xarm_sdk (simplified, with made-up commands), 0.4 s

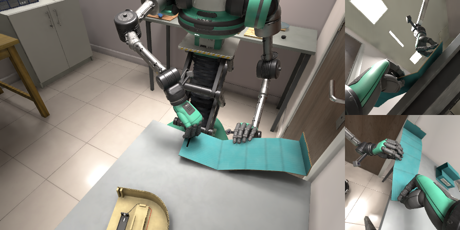R 515 98 839, -4 -7 -100, 26 96 -8, 0, tips 7 41 123, 19 38 120, 4 52 123, -12 46 122, -27 49 109. L 485 268 818, 99 -9 7, 9 27 -96, 0, tips 10 -48 121, 20 -59 124, 4 -62 125, -12 -66 121, -29 -68 109. Base. Camera 1034 247 1405, -68 -29 -67, -40 92 1
right.set_servo_cartesian([515.2, 98.0, 839.2, -175.5, -1.4, 164.9])
right.set_gripper_position(0)
right.move_thumb(6.8, 41.1, 123.3)
right.move_index(19.0, 38.5, 119.9)
right.move_middle(4.4, 51.5, 122.9)
right.move_ring(-12.4, 46.4, 121.5)
right.move_little(-27.3, 49.0, 109.1)
left.set_servo_cartesian([484.6, 268.2, 817.7, -85.9, 15.9, -94.0])
left.set_gripper_position(0)
left.move_thumb(9.9, -48.4, 121.4)
left.move_index(20.2, -58.7, 124.2)
left.move_middle(4.3, -61.8, 125.0)
left.move_ring(-12.3, -66.0, 120.8)
left.move_little(-29.1, -67.9, 109.3)
base.move(0.0, 0.0, 0.0)

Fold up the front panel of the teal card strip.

right.set_servo_cartesian([512.6, 106.0, 836.6, -176.4, -1.7, 165.2])
right.set_gripper_position(3)
right.move_thumb(19.0, 74.5, 106.0)
right.move_index(19.5, 34.0, 117.4)
right.move_middle(4.9, 46.5, 121.0)
right.move_ring(-12.6, 47.0, 121.8)
right.move_little(-27.3, 48.9, 109.1)
left.set_servo_cartesian([486.3, 260.5, 813.5, -86.1, 15.5, -94.3])
left.move_thumb(18.7, -73.2, 108.1)
left.move_index(19.8, -45.7, 119.2)
left.move_middle(4.2, -52.8, 121.4)
left.move_ring(-12.0, -63.9, 120.0)
left.move_little(-27.3, -64.0, 108.9)
base.move(0.0, -0.1, 0.0)
